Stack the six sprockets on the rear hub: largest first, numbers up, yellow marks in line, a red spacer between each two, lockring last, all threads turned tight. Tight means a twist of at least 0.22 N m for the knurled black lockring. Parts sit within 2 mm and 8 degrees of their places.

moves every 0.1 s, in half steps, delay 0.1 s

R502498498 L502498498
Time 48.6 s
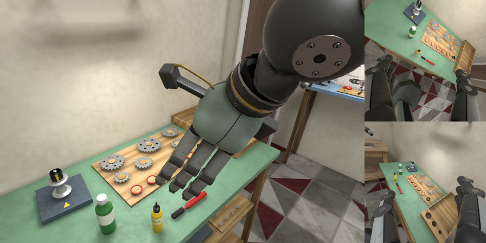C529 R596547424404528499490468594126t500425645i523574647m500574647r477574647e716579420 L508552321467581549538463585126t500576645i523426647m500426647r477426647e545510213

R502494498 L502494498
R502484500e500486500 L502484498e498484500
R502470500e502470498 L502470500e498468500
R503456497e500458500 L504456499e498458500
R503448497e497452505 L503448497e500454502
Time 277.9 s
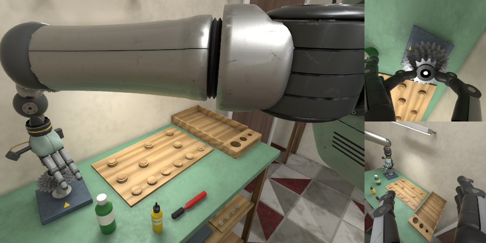C529 R590517437408528528519468593126t500425645i523574647m500574647r477574647e703550396 L404619378501600499422501563033t500527629i523406635m500477630r477405636e451519328

L502500498500604500500
L502500498500604500500t500491496i500502502m500512495r500499499
L502500498500604500500
L503500497500600500500t500490495i500503502m500514494
L502500498500560502500m500515494r500498498
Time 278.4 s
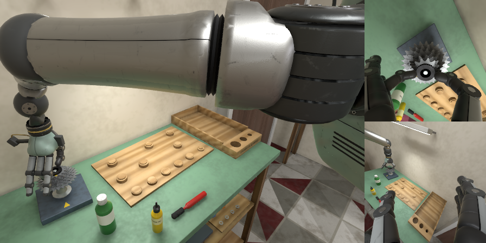C529 R590517437408528528519468593126t500425645i523574647m500574647r477574647e703550396 L404620378500600499508501600032t500526629i523408638m500477630r477408638e451517329

L502500498500524500500t500489495m500517493r500498498
Li500502501
Lt500488495i500502501m500518492r500497498
Lt500491496m500514494r500497498
L502500498500500500500t500497499i500499500m500505499r500499499
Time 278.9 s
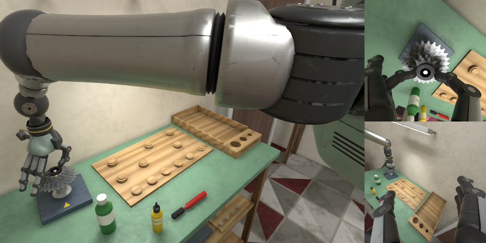C529 R590517437408528528519468593126t500425645i523574647m500574647r477574647e703550396 L404619378500600499534501594033t500526629i523412640m500476631r477410640e451516329

L502500498500498500500t500501500m500500501r500501501
Lm500499500
L502500498500490500500t500501500
L502500498500456502500t500502500m500498500
L502500498500422502500t500504500m500496500
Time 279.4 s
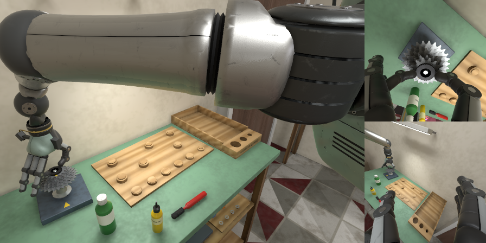C529 R590517437408528528519468593126t500425645i523574647m500574647r477574647e703550396 L404620378500600499531501595034t500527629i523411640m500476630r477410639e451516329

L503498495500404500500t500503500m500496500
L503496497500400500500i500495496r500495496
L503498497500402500500i500492494m500499500r500492494
L504498499500402500500i500490492r500492493
L504496499500402502500t500499500i500491493r500492494
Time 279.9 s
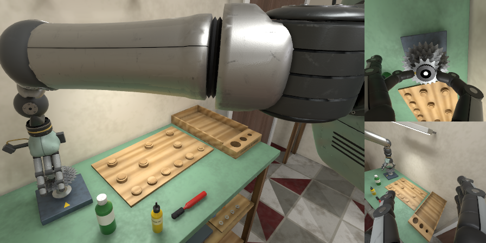C529 R590517437408528528519468593126t500425645i523574647m500574647r477574647e703550396 L404620377500600499458501591041t500530629i523409638m500472631r477408638e451519328

L504498499500402502500t500499500
L503498497500402500500i500496497
L504498499500402500500r500496496
L504498499500402500500i500499499r500496496
L504498499500402500500
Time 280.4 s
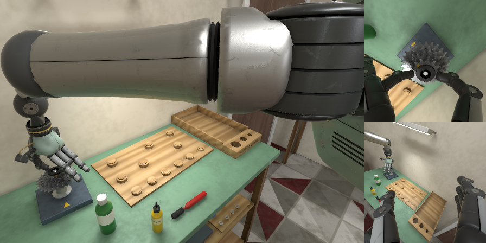C529 R590517437408528528519468593126t500425645i523574647m500574647r477574647e703550396 L404620378501600499401501512041t500530629i523398630m500472631r477401632e451522328

L502496500500402500500
L503496497500404500500
L503498497500404500500
L504498499500408500500
L504498499500444500500e502498508
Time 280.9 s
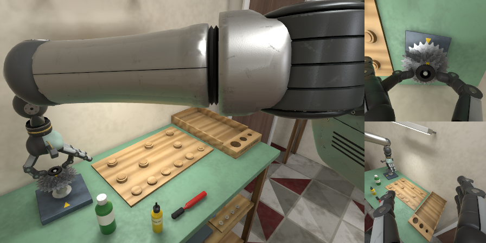C529 R590517437408528528519468593126t500425645i523574647m500574647r477574647e703550396 L404620378501600500430501428041t500530629i523398629m500472631r477401633e452525327

L502496498500480502500
hold
hold
L502498500500502500500t500498500m500502500
L500498500500504500500t500495500m500505500
